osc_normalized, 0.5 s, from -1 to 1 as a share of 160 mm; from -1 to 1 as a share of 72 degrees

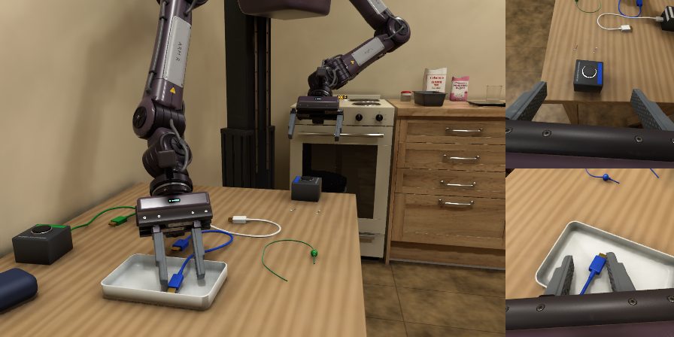R 332 -705 24, 61 -43 -67, -58 -82 0, 42. L 224 -147 143, 28 -71 -65, -93 -38 1, 110. Base. Camera 741 -1051 306, -61 76 -24, 78 62 -1

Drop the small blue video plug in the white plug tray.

[-0.193, 0.137, 0.362, 0.000, 0.000, 0.000, -0.23, 0.000, 0.000, 0.000, 0.000, 0.000, 0.000, -0.99, 0.000, 0.000, 0.000]
